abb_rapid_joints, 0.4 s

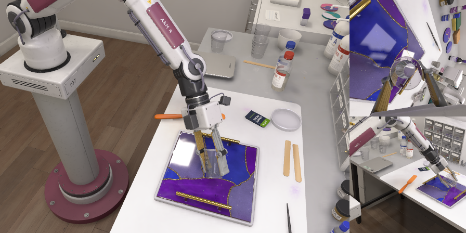R joints 12 52 85 -66 23 -14, 717 -253 78, 43 -46 -78, 71 -35 60, 56. Camera 737 -727 721, -20 69 -70, 96 30 2
MoveAbsJ [12.2,51.6,84.8,-65.7,23.1,-14.1], vmax, fine, tool0;
g_MoveTo 55.7;

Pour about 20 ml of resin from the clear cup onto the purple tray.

MoveAbsJ [13.3,54.3,82.6,-71.2,23.6,-15.2], vmax, fine, tool0;
g_MoveTo 50.8;
